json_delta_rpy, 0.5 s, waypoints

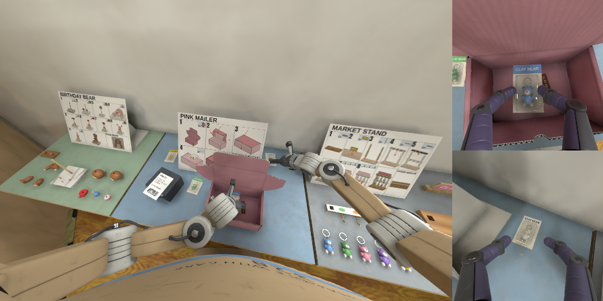R 566 -251 74, 66 18 -73, 26 -97 -1, 56, tips 0 -37 146, 0 36 147. L 331 -15 83, 45 -13 -88, -23 -97 3, 36, tips 0 25 145, 0 -28 147. Base. Camera 93 -1 692, 64 2 -77, 3 -100 0

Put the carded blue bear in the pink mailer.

{"right": {"position": {"x": 0.2, "y": 1.0, "z": 0.3}, "rotation": {"roll": -0.2, "pitch": 0.4, "yaw": 0.0}, "grip": 0.45, "thumb": {"thumb_x": 0.0, "thumb_y": -0.2, "thumb_z": 0.0}, "index": {"index_x": 0.0, "index_y": 0.2, "index_z": 0.0}}, "left": {"position": {"x": 1.6, "y": -15.2, "z": -41.1}, "rotation": {"roll": 1.7, "pitch": 1.7, "yaw": 0.2}, "grip": 0.17, "thumb": {"thumb_x": 0.0, "thumb_y": -16.6, "thumb_z": -5.7}, "index": {"index_x": 0.0, "index_y": 27.1, "index_z": -10.0}}, "base": {"forward": 0.6, "left": -0.5, "turn_left": 0.0}}
